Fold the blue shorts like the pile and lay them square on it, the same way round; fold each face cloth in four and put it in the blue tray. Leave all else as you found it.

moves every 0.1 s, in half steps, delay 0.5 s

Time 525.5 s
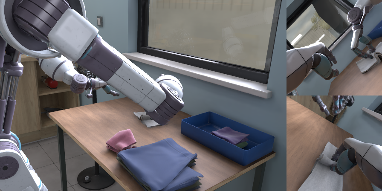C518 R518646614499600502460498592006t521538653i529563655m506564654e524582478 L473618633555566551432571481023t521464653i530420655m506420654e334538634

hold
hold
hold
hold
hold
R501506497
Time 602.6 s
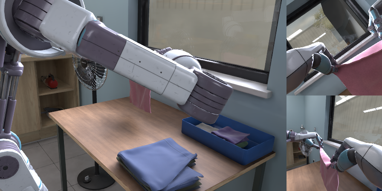C518 R510575585463575555529453583000t520545654i531562655m506563654e546554421 L487575634560571537435570471000t521453655i530436655m505438655e331521637

hold
R499510498 L500504500
R499520498 L500510500
R500530500 L500518500
R501534502500498500500 L501520502
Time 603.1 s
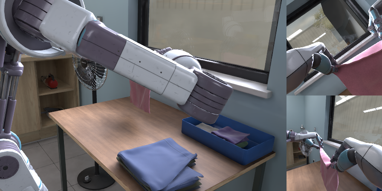C518 R510575585463575555529453583000t520545654i531562655m506563654e546554421 L487575634560571537435570471000t521453655i530436655m505438655e331521637

R500542500 L501524502
R503542501 L501530502
R502546499 L502534503501500497500
R504546500 L505534504
R508546502 L509536504
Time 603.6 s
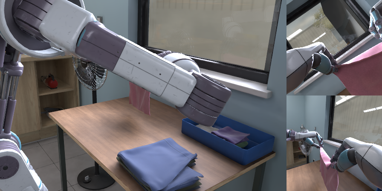C518 R510579585463575555529453583000t520545654i531562655m506563654e546556420 L487578634560571537435570471000t521453655i530436655m505438655e331521637

R513542506 L514538508
R518540508 L520538511e530514508
R524538509 L525538511
R528532509 L528534512
R529532511 L530534513
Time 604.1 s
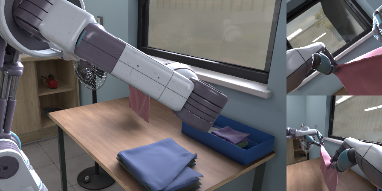C518 R511591585463575555528453584000t520545654i531562655m506563654e544560420 L488586635561570537436571471000t521453655i530436655m505438655e334525637

R529532511 L531530514
R530528513 L531530514
R530526513 L531528514
R531526514 L534528515
R533526513 L534526515
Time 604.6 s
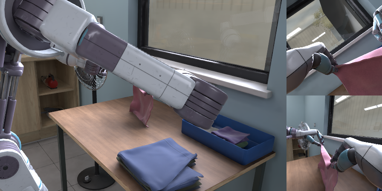C518 R516601588463575555528453583000t520545654i531562655m506563654e544560423 L494596637561570537436571471000t521453655i530436655m505438655e341530639

R533526513 L534526515
R533524513 L534524515
R533524513 L535524517
R536524514 L537524516
R536524514 L537526516
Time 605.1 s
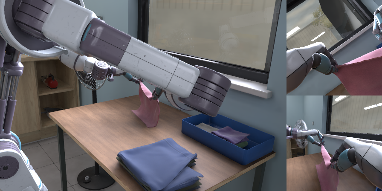C518 R524608591462575555529453583000t520545654i531562655m506563654e548554429 L503603641561570537436571471000t521453655i530436655m505438655e350535640

R534522515 L535524517
R536522514 L535522517e538512502
R534522515 L537522516
R536522514 L537522516
R533518513 L534520515
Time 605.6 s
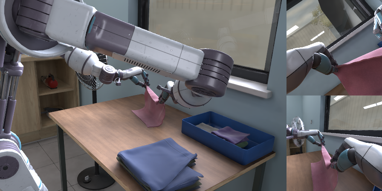C518 R533615595462574555529453583000t520545654i531562655m506563654e553543439 L512610645561570537436571471000t521453655i530436655m505438655e359541640

R529518511 L528518514
R522514510 L522514510
R518510508 L518510508
hold
R503502501
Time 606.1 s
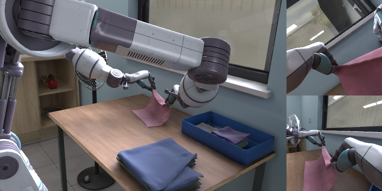C518 R542621599462575555528453583000t520545654i531562655m506563654e554537450 L522616650561570537436571471000t521453655i530436655m505438655e369545640

hold
hold
hold
R502500499
hold
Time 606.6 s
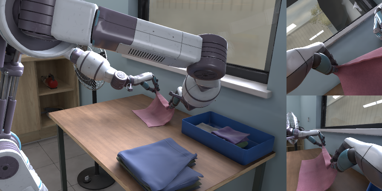C518 R547624601462575555528453584000t520545654i531562655m506563654e554535456 L527619652561570537436571471000t521453655i530436655m505438655e375548639

hold
R497502499 L495502498
R495506498 L489506497
R489510497 L484512495
R488512495 L481514495
R486516496 L478516494
R485516495 L475518493501500502500
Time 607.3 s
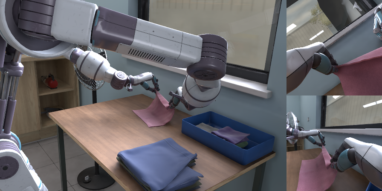C518 R547624601463575555529453584000t520545654i531562655m506563654e554536456 L527619652561570537436571471000t521453655i530436655m505438655e375548639

R484518495 L475522493
R485516495499500498500 L477522492
R483518494498496497500 L479524491
R483518494498494497500 L479524491
R484518495498492497500 L479524491
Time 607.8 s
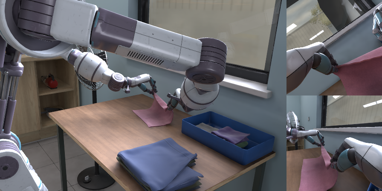C518 R545626601463575555529453584000t520545654i531562655m506563654e553539455 L523622650561570537436571471000t521453655i530436655m505438655e372549639

R484520493498492497500 L479524491e495502498
R484516493499492494500 L479526491
R484516493499494494500 L480522493
R482516492498496497500 L476524491
R482514492 L476520491
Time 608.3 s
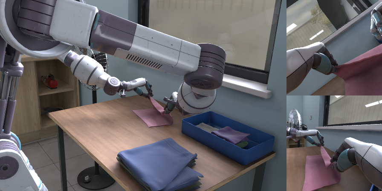C518 R540631599463576553526453585000t520545654i531562655m506563654e552542454 L517628648561570537435571471000t521453655i530436655m505438655e368551638

R482510492 L476518491
R481512490 L475518489
R482510492 L476516491
R484508493 L479514491
R485506495 L483512494
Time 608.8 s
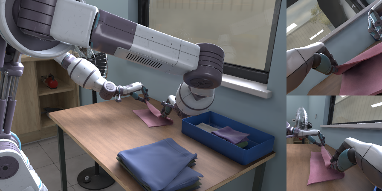C518 R536636597463578550519453586000t520545654i531562655m506563654e552543456 L511634646561570537435571472000t521453655i530436655m505438655e366553637

R488504495 L486508496
L492504498
hold
hold
hold
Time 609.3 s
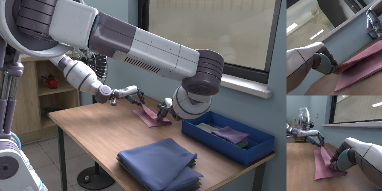C518 R531639595463578550519454587000t520545654i531562655m506563654e551547452 L505638643561570537435571472000t521453655i530436655m505438655e362554636

hold
hold
hold
hold
R500500500499498503500
R500502500496496505500 L498502501
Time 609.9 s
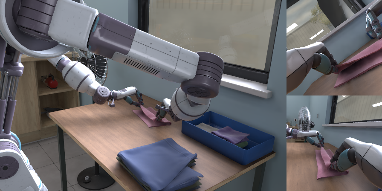C518 R529639595463578550519454587000t520545654i531562655m506563654e551548451 L503640643561570537435571472000t521453655i530436655m505438655e361554636

R499500503494496506500 L497502499498502501500
R498500501493496508500
R498502501490494510500 L496502500
R501500502488492511500 L495502498
R501500502488492511500
R500502500488494511500 L497504499
R500502500490494510500 L496504498498502501500
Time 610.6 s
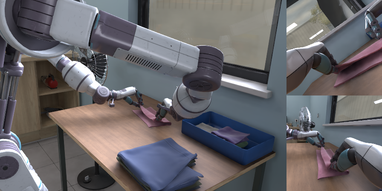C518 R529639595459578547518457588000t520545654i531562655m506563654e552544455 L503640642561571536435570472000t521453655i530436655m505438655e361554636

R501500502490492510500 L496502498
R499502503488492511500 L495500498
R499502503488494511500e490482540
R498504501488494511500 L496504500500502500500
R500500500488492511500e490492531 L496502498
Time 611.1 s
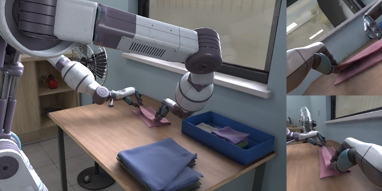C518 R528640595448577537517467593000t520545654i531562655m506563654e553533468 L502641642561571536435570472000t521453655i530436655m505438655e360554636

R500500500490492510500
R498504501490494510500 L497502499498500501500
R498502501490494510500e491500528 L496504500
R498502501490494510500 L496502500
R502502499493496508500 L497502499500502500500
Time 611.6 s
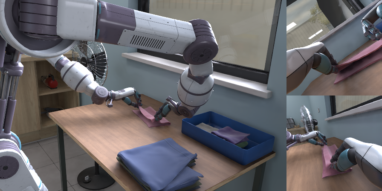C518 R528640594438574526514478596000t520545654i531562655m506563654e550527479 L501641642561571534434570472000t521453655i530436655m505438655e360554635

R501500502496496505500e497508506 L499500498
R500500500498498504500
hold
hold
hold
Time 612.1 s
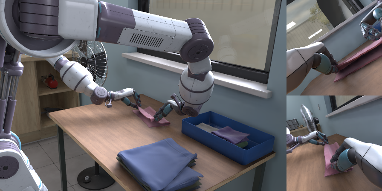C518 R527641594430570516510488599000t520545654i531562655m506563654e548526486 L500642641561572533434569472000t521453655i530436655m505438655e359553635

hold
hold
hold
hold
hold
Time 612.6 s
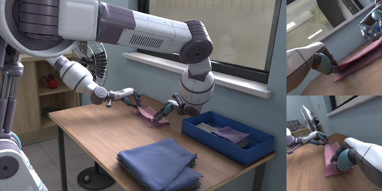C518 R527640594428568514509489599000t520545654i531562655m506563654e547527487 L500642641561572533434570472000t521453655i530436655m505438655e359553635

hold
Rt503511497i499494498m500500499 Lt502485495i500505498m501502498
Rt502501498i499509501m500508500 Lt501497497i500496499m500493499
Rt502492500i499515501m500513500 Lt501507498i500489500m500485499
Rt502490500i500517500m500514500 Lt501511499i500486499m500484500
Rt500490501i500513499m500510501 Lt500512500i500487499
Rt500496500i500507499 Lt500505500i500494499
Lt500501500i500499500m500499500
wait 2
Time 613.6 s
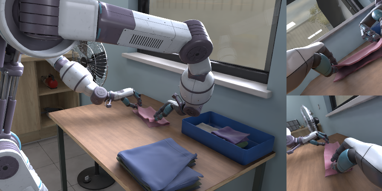C518 R527640594428568514509489599010t521542653i529571656m506573654e547528487 L500642641561572533434569472007t521456653i530429655m506428654e359553635

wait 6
R502500496 L492500498
R505498493e504504486 L483500494
R507494489e509504479 L472502491
R511490487e509500476 L466500489
R511486487502502499500e510496473 L460500490
R507480489503502498500e513490470 L458494491
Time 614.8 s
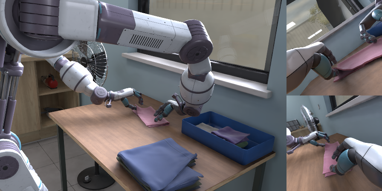C518 R527640594428568514509489599025t522536653i530581655m506580655e547527487 L500642641561572533434569472023t522464653i530420655m506420654e359553635

R502476492504502495500e514490464 L459488493
R501476493505504493500e516492459 L460480495
R501468497507504492500e515490457 L468466500
R500472496508504493500e511494459 L468466500
R497478495506504494500e511500459 L467470503498502501500
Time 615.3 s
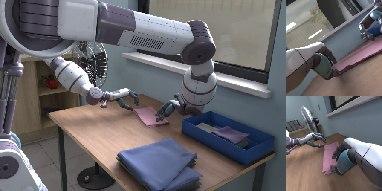C518 R529639592429568515510489599025t522536653i530581655m506580655e549527482 L492642639561572533434569472023t522464653i530421655m506420654e353552635

R499474498508504493500e510500457 L470466503500504500500
R498476497507504492500e510500460 L470466503500506500500
R495478496507504492500e508500461 L470466503502506499500
R495478496508504493500e507502464 L471464505501506497500
R495480496508506493500e505504465 L472462507499506498500
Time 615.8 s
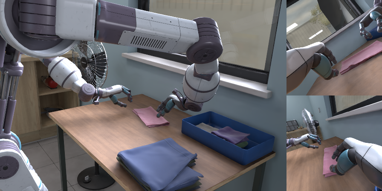C518 R530632590434572520512483598025t522536653i530581655m506580655e553525471 L482636638561572533434569472023t522464653i530421655m506420654e344545635

R495482496508506493500 L473462506500506500500
R494480497508504493500 L476460507502506499500
R494486494508504493500 L480466505502506499500
R495486496505504493500 L482468508
R495490496504502495500 L487474505500504500500
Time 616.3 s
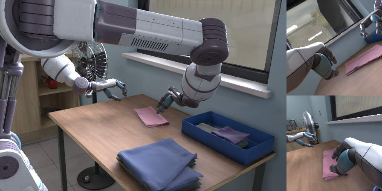C518 R529626590440575528514476596025t522536653i530581655m506580655e555525461 L474627639563571531433570475023t521464653i530421655m506420654e334536635

R497492499504502495500 L491480505
L495490503
R500498500
hold
hold
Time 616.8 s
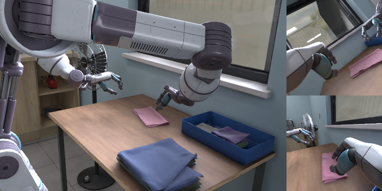C518 R528622589446577535517469594025t522536653i530581655m506580655e556527452 L468617640564571529432570479023t521464653i530421655m506420654e326528633

R498502504502502496500t500498500i500501500m500502500
R496500509505504493500t500495500i500504500m500505500
R493500511503504489500t500492500i500508500m500508500
R494498513504504486500t500490500i500510500m500510500
R493500516504504486500t500489500i500511500m500511500
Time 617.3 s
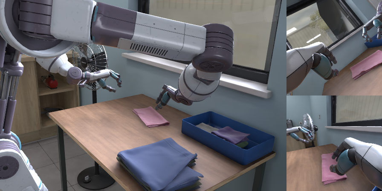C518 R528620589448577536517467593025t522536653i530581655m506580655e556528450 L467614641565571528432570480023t521464653i530421655m506420654e324525633

R493504516503504485500t500492500i500508500
R492500518502504483500t500495500
R490502519502504483500
R491502521499504482500
R491502521498502480500
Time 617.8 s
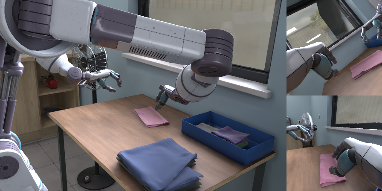C518 R527620591455580540517464592041t521528653i530589655m506589655e555532448 L467614641565571528432570480023t521464653i530421655m506420654e324525633

R491500524497500479500
R490506522494498481500
R491506524492498482500
R491506526491496480500
R490508527489494481500
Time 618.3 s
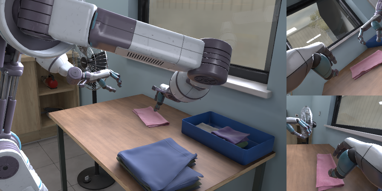C518 R526622596469585542514461591057t521520653i530597655m506596655e554537448 L467614641565571528432570480023t521464653i530421655m506420654e324526633

R490508527489492481500
R491508526487492482500
R491508526486490483500
R492508527485488486500
R491512526486488487500
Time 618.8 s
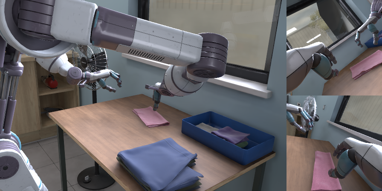C518 R524623602484592537506464593057t521519653i530597655m506596655e554533457 L467614641565571528432570480023t521464653i530421655m506420654e324526633

R491512526484488488500
R493510525485486490500
R493508525486486492500
R493514520485486495500
R494512522486486496500
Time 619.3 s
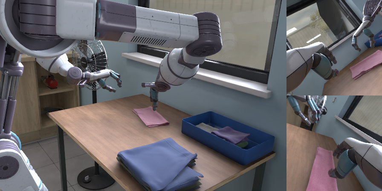C518 R522626608496597525493474596057t521519653i530597655m506596655e552519477 L467614641565571528432570480023t521464653i530421655m506420654e324526633

R497508523487488498500
R496508521489488501500e454474565
R496510518489488501500e467492547
R497514511489490501500e474504535 L500500500
R499512510492492502500e478506526
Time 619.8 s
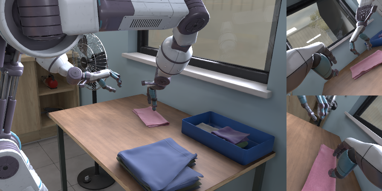C518 R520629614501599513479488597057t521519653i530597655m506596655e543502500 L467614641565571528432570480023t521464653i530421655m506420654e324526633

R499516507e487514517
R497530502e495526507
R497534499e501532502
R501530502e501528502
R502530499e501528502
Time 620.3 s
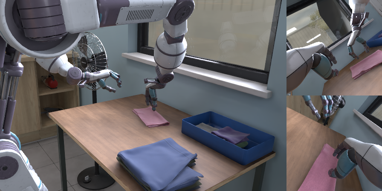C518 R519633618500600503469497595057t521519653i530597655m506596655e532497515 L467615641565571528432570480023t521464653i530421655m506420654e323526633

R499530498e500528500
R501518502e499520498
R499518498e498516501
R499512498
hold
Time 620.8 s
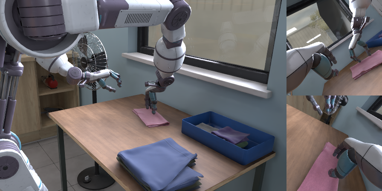C518 R519639619499600501467498594057t521519653i530597655m506596655e531503518 L467614641565571528432570480023t521464653i530421655m506420654e323525633

hold
hold
hold
hold
R500502500
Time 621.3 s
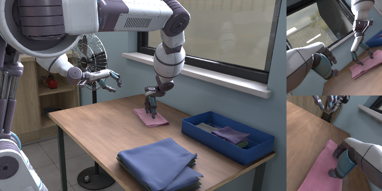C518 R519645619499600501467498594057t521519653i530597655m506596655e530508518 L467615641565571528432570480023t521464653i530421655m506420654e324526633

R500504500
R500506500
R500506500
R500506500
R500506500
R498506501
